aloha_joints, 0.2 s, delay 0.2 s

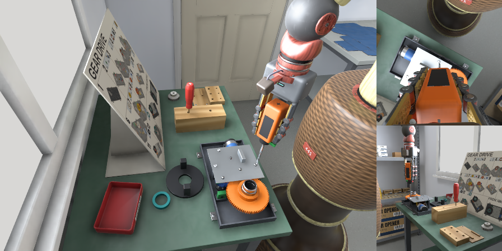R joints -4 -5 35 121 0 29 155, 397 26 211, 0 0 -100, -48 88 0, 41. Torso joints 259. Base. Camera 685 394 617, -15 -71 -69, -98 19 2
[-0.069, -0.093, 0.615, 2.113, 0.002, 0.502, 2.705, 0.31, 0.259, 0.000, 0.000, 0.000]

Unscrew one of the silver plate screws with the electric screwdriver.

[-0.062, -0.060, 0.645, 2.102, 0.001, 0.449, 2.699, 0.24, 0.259, 0.000, 0.000, 0.000]
